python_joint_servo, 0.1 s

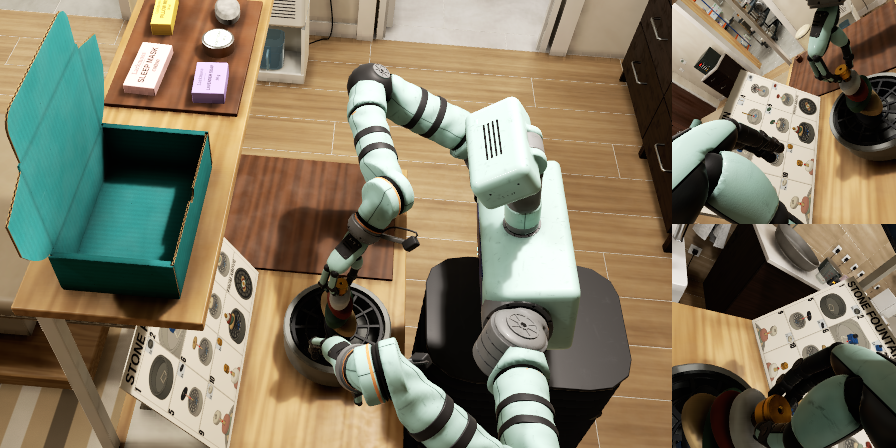R joints 124 36 -72 112 106 -86 95, 387 111 203, 1 1 -100, 77 64 1, 19, tips 14 23 104, 20 55 105, 5 54 105. L joints 115 114 -68 107 164 -102 11, 380 352 311, 0 0 -100, -65 76 0, 81, tips 13 10 103, 18 -89 104, 3 -90 105. Torso joints 190. Base. Camera 389 893 1345, 1 -63 -78, -100 -7 4
right.servo_j([2.157, 0.626, -1.249, 1.957, 1.857, -1.502, 1.665])
right.gripper.move(0.019)
right.move_thumb(0.014, 0.023, 0.104)
right.move_index(0.020, 0.055, 0.105)
right.move_middle(0.005, 0.054, 0.105)
left.servo_j([2.010, 1.991, -1.182, 1.875, 2.865, -1.772, 0.198])
left.gripper.move(0.081)
left.move_thumb(0.013, 0.010, 0.103)
left.move_index(0.018, -0.089, 0.104)
left.move_middle(0.003, -0.090, 0.105)
torso.move(0.190)
base.move(0.000, 0.000, 0.000)

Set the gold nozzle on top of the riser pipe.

right.servo_j([2.155, 0.625, -1.251, 1.958, 1.855, -1.501, 1.666])
right.gripper.move(0.005)
right.move_thumb(0.014, 0.024, 0.104)
left.servo_j([2.010, 1.990, -1.181, 1.874, 2.865, -1.774, 0.199])
